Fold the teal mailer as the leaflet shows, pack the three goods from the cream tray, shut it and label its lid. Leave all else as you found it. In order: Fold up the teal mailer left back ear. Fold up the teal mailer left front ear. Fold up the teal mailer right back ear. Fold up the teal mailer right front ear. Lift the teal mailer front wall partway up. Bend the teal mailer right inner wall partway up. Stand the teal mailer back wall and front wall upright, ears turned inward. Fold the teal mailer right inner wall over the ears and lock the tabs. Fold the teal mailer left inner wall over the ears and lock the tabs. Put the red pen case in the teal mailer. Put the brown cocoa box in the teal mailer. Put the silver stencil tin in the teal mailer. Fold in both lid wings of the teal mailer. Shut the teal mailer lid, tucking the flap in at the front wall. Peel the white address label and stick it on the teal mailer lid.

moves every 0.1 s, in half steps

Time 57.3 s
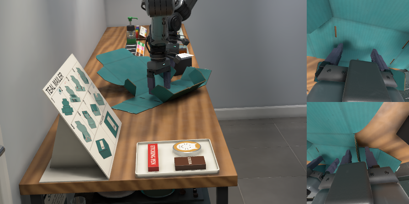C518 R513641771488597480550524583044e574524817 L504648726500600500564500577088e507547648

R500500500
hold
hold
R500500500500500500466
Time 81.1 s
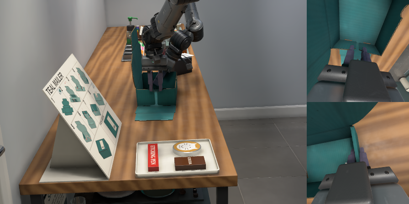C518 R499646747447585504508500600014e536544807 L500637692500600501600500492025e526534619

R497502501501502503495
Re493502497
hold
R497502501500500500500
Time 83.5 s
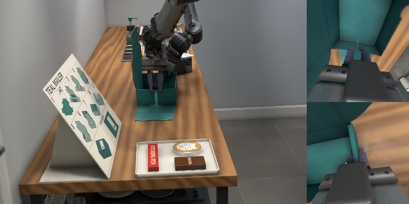C518 R499650748449586504508500600014e535544805 L500637692500600501600500492025e526534619

hold
R496524500
hold
R493518501 L501506489
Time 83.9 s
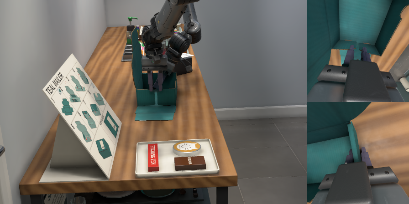C518 R500650748451587503508501600024e535544806 L500637692500600501600500492025e526534619

R496498500 L505476476498492499500
R500476500504500506500 L507446459498482499475
R512452499499500484500 L503452453500468500500
R522434500498502459500e492470572 L500480449500454500500
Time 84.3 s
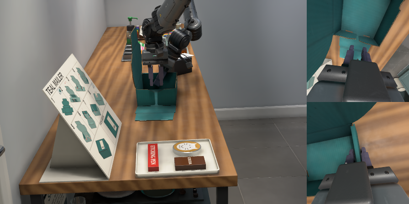C518 R501645747455589503508500600024e535543811 L501629685500600500600500505026e531529613

R519430502504502451500e494472559 L499498446500446500500
R516432494509500453476e507484528 L498504439499442502500
R514456494511500463500e514496503 L498506435499442502500
R507482499511502477500 L497508438500442500500
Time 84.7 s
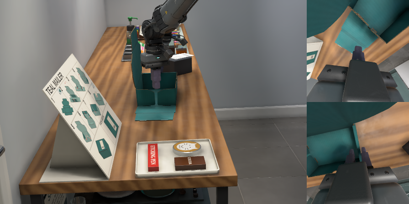C518 R505631747487599509508492599023e536539818 L501629672500600500589500546000e544521612

R502496501510502485500 L493514441500442500500
R501500498511502486500 L490520442500442500500
R501508498 L491524445500442500500
R500520500502500496500 L489528446500442500500e535506551
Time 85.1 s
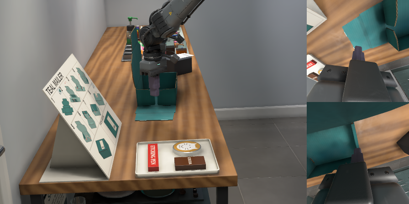C518 R505631747496599516508485598000e537541814 L500632661500600500564500577000e555518620

R501524503 L490534451500444500500e526514557
R500520500 L491538455500444500500e513520555
R498516499 L491548469500448500500
R500518500 L494558484500456500500
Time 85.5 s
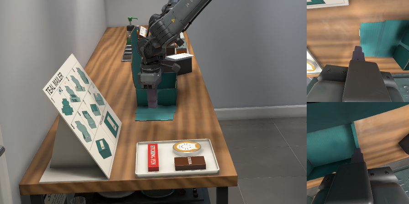C518 R505634747498599516508484598000e539542812 L497641650500600501522499598000e558522632

R499520502 L496544494498472499500
L498520495498488499500
L500506496499496502500
hold
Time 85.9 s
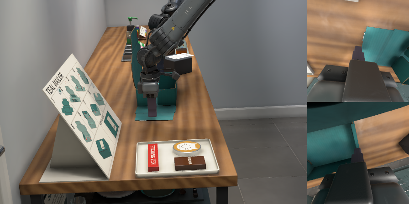C518 R505634747498599516508484598000e539542811 L497648649500600500508500600000e556526636

hold
hold
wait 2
L498498495
hold
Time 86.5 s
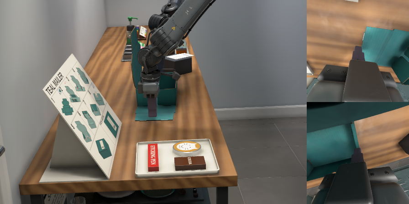C518 R505634747499599516508484598000e539542811 L497648649500600500508500600000e556525636

hold
L501500498
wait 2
L501516498
L500538500500498500500
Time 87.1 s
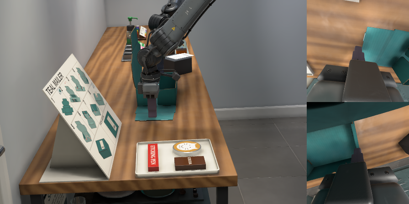C518 R505634747499599516508484598000e539542811 L497649649500600500508500600000e556526636

L501532503
L502512505500498500500
L504502506
L502500510
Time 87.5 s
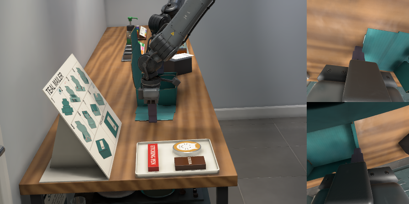C518 R505634747499599516508484598000e539542811 L497653650499600500507500600000e554528637

L502494510
L500484504
L501470512
L501460516
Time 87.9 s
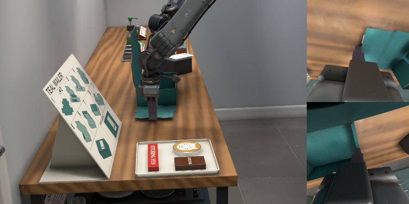C518 R505634747499599516508484598000e539542811 L497650651500600499507501600000e556527637

L502454528
L503454539
L503458548
L504466555503500499540
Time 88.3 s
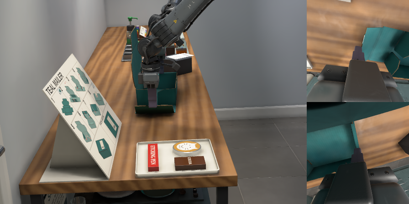C518 R505634747499599516508484598000e539542811 L497640656500600499507501600000e560522637

L503484548512500499500
L501500534521500499540
L500502518527500500540
L499498515531500500540
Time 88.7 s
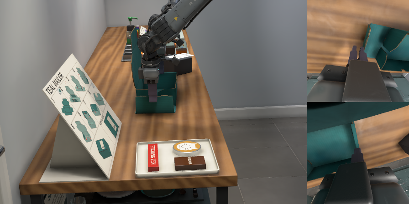C518 R505634747499599516508484598000e539542811 L498637663500599511507489599018e562522641

L500496518535500497540
L501492525537500498528
L504488546537500498500
L506484574537500498500
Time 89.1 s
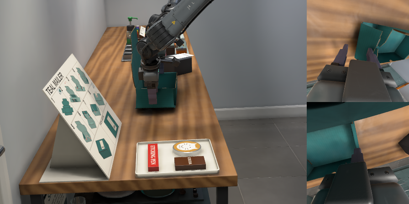C518 R505634747499599516508484598000e539542811 L498636670502593536506463593060e559526643

L507488586529500496500
L506496583517500497500
L505508576
L504516571502500501500
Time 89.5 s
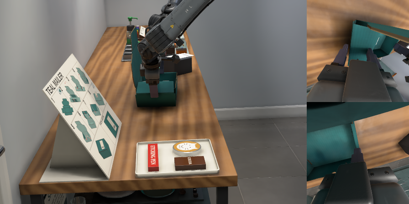C518 R505634747499599516508484598000e539542811 L499634686503587550505450587060e558528649

L502518550490500502500
L502516528479500501496
L501516512470500501500
L501520503465500503490
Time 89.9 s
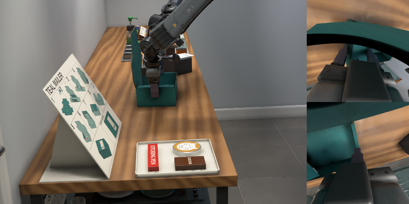C518 R505634747499599516508484598000e539542811 L500639696503592538506462592060e560527654

L498522499463498508500
L496520498464498516490
L492520498465496525490
L489522499466496533490
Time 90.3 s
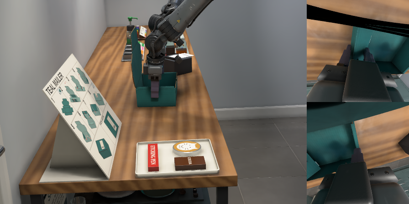C518 R505634747499599516508484598000e539542811 L499642695491599511507489599041e560527653

L487518498479498534490
L485516499495500533482
L484514501504500533500
L483514503506500534490
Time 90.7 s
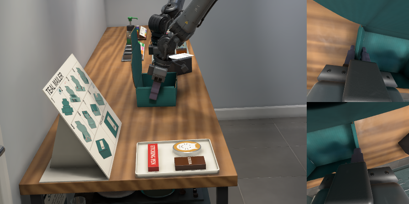C518 R505634747499599517508484598000e539542811 L497644692470596501507501600022e560527652

L482514500503500535490
L480512499503500535492
L482510500502500523500
hold
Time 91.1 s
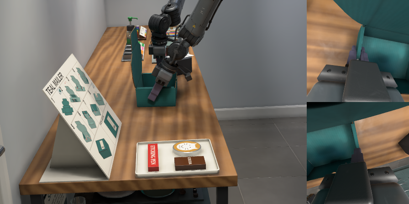C518 R505634747498599516508484598000e539542811 L495645692449586504507499600014e560527651

L487512498
hold
hold
hold
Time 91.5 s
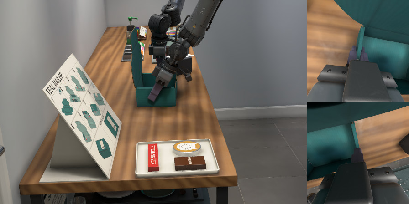C518 R505634747498599516508484598000e539542811 L495645692448585504507500600013e560527651

hold
hold
hold
hold
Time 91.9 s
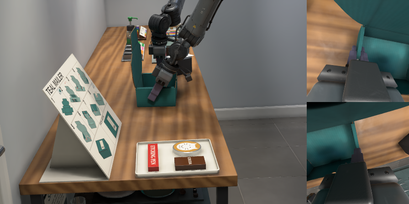C518 R505634747498599516508484598000e539542811 L495645692448585504507500600013e560527651

L487520498
L487530498
L489536499
L491536500
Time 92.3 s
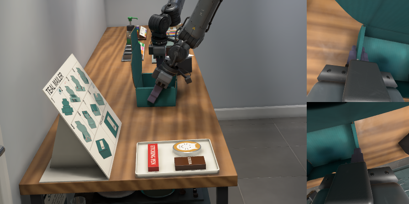C518 R505634747498599516508484598000e539542811 L495647692448585504507500600014e558528652

L491536500
L494532499502498501510
L494530499
hold
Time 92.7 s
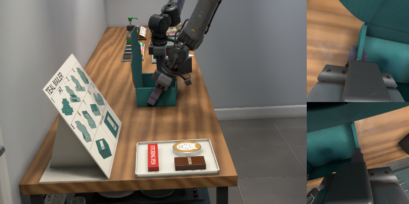C518 R505634747499599516508484598000e539542811 L494649692448585503506500600014e557529654

hold
L492518498
L492498498
R499512502 L496474498500500504500
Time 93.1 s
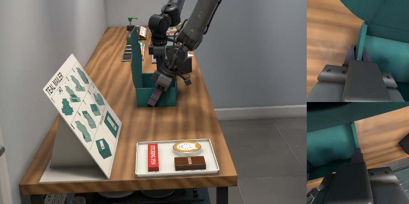C518 R505634747499599516508484598000e539542811 L495650692451587504507499600024e558529653

R498480508 L506446496498500481500
R499444520496500503540 L521428494495500455500
R498432546491500500500 L521426499489498450500
R497446570489500499500 L517436502482498455476
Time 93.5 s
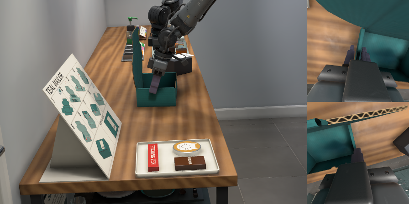C518 R505626749498599514508486599000e542538819 L497637691469595501507501600024e564523651

R496462578489498499500 L513462504484498468500
R491474573489498499500e606452511 L506488501489498481500
R491480569489500499500e599458493 L501500498490500488500
R486482571491500500500e587468471 L501500503491500491500
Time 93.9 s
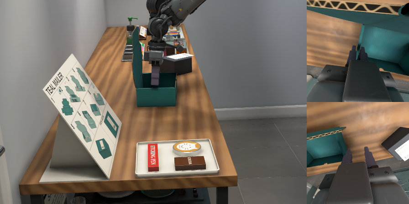C518 R504618765499600505507495600040e565528823 L500630691490599490507510599014e561526657

R486486571491498500500e572480453 L501500503491498491500
R493492552e542490463 L503510499493498492500
R497498525498500499500e513498486 L499520502
R497500505e498500499 L501524498
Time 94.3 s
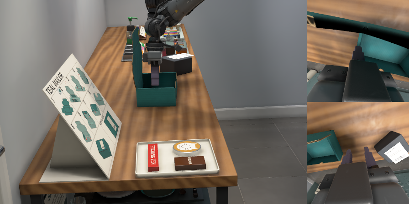C518 R502615778499600500506500600040e575525815 L500632692496599485507515599000e558529661

Re496500503 L500520500
L500516500
L500518500
hold
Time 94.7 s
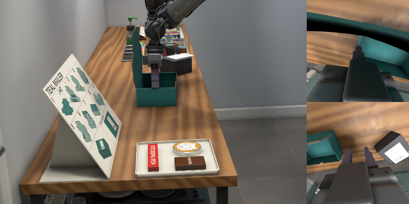C518 R502615778500600500506500600040e575525815 L500634692496599485506515599000e557529662

L501518498
hold
hold
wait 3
R501498503
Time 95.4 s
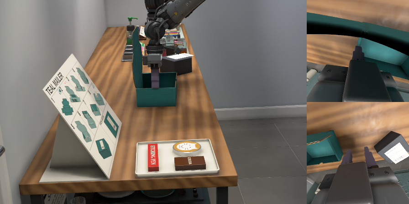C518 R502615778500600500506500600040e575525815 L500634692497599485506515599000e557530662

hold
hold
L500478478
L499446451
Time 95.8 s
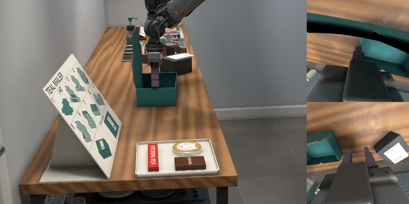C518 R502615778499600500506500600040e575525815 L500631689496599485507515599000e558529660

L499452415
L497480392499504502540
L496494380500518500540
L497498378504534497540
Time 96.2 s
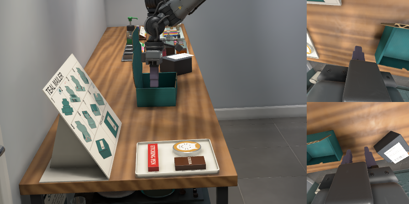C518 R502615778500600500506500600040e575525815 L499626665495599485516515598000e564521645

R500502500 L499500379504544495540
L498500381504550495540
L497502383504552495528
L498502381504552495500
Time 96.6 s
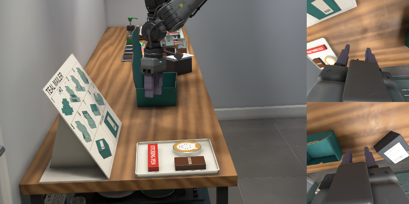C518 R502615778500600500506500600040e575525815 L498626639494599490551512585050e566511628

L499502382503552495500
L499502382503552493500
L499502384505552494500
L498500381504552495500
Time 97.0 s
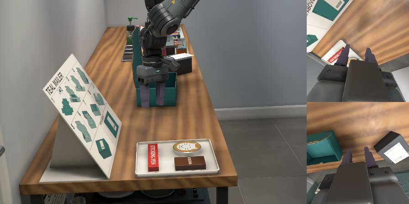C518 R502615778499600500506500600040e575525815 L498626612495600495580507559050e559504610

L499500382503552495500
L498502381503552495500
L498506381503552495500
L499514384503550495500
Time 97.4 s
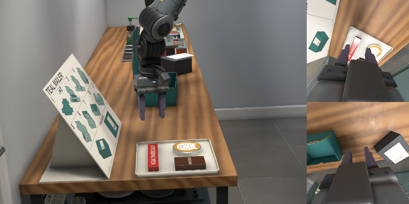C518 R502615778500600500506500600040e575525815 L498627586497600498597503523050e546497595

L497532396503542495500
L497546414502532496500
L499536446501520498500
L501516476501510498500
